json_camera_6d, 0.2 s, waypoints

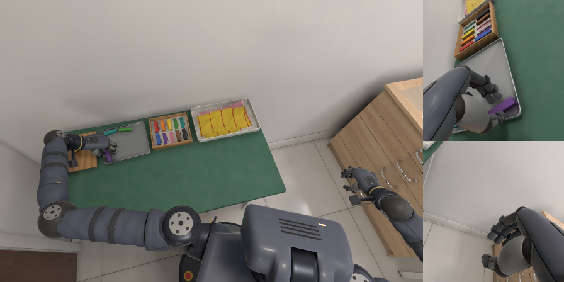R 524 158 859, -2 32 95, 6 -95 32, 25, tips 15 27 125, 21 67 125, 4 67 125, -12 67 121, -28 69 109. L -457 57 970, -4 47 88, -86 43 -27, 19, tips 15 -30 125, 24 -64 125, 6 -64 125, -10 -40 66, -21 -39 60. Base. Camera 924, 3 -47 -88
{"right": {"position": [0.524, 0.158, 0.859], "rotation": [-0.998, -0.062, -0.003, 0.058, -0.947, 0.317], "gripper": 0.025, "thumb": [0.015, 0.027, 0.125], "index": [0.021, 0.067, 0.125], "middle": [0.004, 0.067, 0.125], "ring": [-0.012, 0.067, 0.121], "little": [-0.028, 0.069, 0.109]}, "left": {"position": [-0.457, 0.057, 0.970], "rotation": [0.501, 0.771, -0.394, -0.865, 0.425, -0.267], "gripper": 0.019, "thumb": [0.015, -0.030, 0.125], "index": [0.024, -0.064, 0.125], "middle": [0.006, -0.064, 0.125], "ring": [-0.010, -0.040, 0.066], "little": [-0.021, -0.039, 0.060]}, "base": [0.000, 0.000, 0.000]}

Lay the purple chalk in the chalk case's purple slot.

{"right": {"position": [0.524, 0.158, 0.859], "rotation": [-0.998, -0.062, -0.003, 0.058, -0.947, 0.317], "gripper": 0.025, "thumb": [0.015, 0.026, 0.124], "index": [0.021, 0.067, 0.125], "middle": [0.004, 0.067, 0.125], "ring": [-0.012, 0.067, 0.121], "little": [-0.028, 0.069, 0.109]}, "left": {"position": [-0.453, 0.055, 0.971], "rotation": [0.510, 0.766, -0.391, -0.859, 0.434, -0.271], "gripper": 0.019, "thumb": [0.015, -0.029, 0.125], "index": [0.024, -0.063, 0.125], "middle": [0.006, -0.064, 0.125], "ring": [-0.010, -0.040, 0.065], "little": [-0.021, -0.039, 0.059]}, "base": [0.000, 0.000, 0.000]}
